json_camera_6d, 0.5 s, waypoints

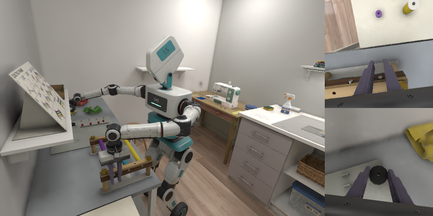R -888 100 1429, -67 72 18, -7 -30 95, 46. L -223 345 785, -7 94 35, -86 12 -49, 23. Base. Camera 709, 7 -93 -35
{"right": {"position": [-0.888, 0.100, 1.429], "rotation": [-0.742, -0.621, -0.251, -0.070, -0.302, 0.951], "gripper": 0.046}, "left": {"position": [-0.223, 0.345, 0.785], "rotation": [0.506, 0.331, -0.797, -0.860, 0.124, -0.495], "gripper": 0.023}, "base": [0.000, 0.000, 0.000]}

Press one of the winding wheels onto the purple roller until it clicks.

{"right": {"position": [-0.789, 0.074, 1.400], "rotation": [-0.869, -0.495, 0.004, 0.009, -0.007, 1.000], "gripper": 0.037}, "left": {"position": [-0.223, 0.345, 0.785], "rotation": [0.506, 0.331, -0.797, -0.860, 0.123, -0.495], "gripper": 0.000}, "base": [0.000, 0.000, 0.000]}
